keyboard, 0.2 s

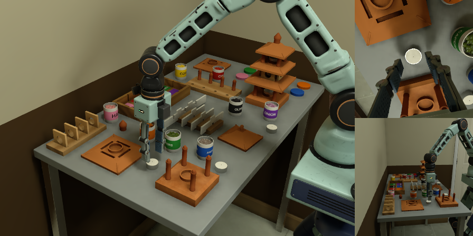R -49 687 980, 0 100 -1, 60 0 80, 50. Base. Camera 748, 2 51 86, 100 -4 0

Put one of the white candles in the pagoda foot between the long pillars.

> f15
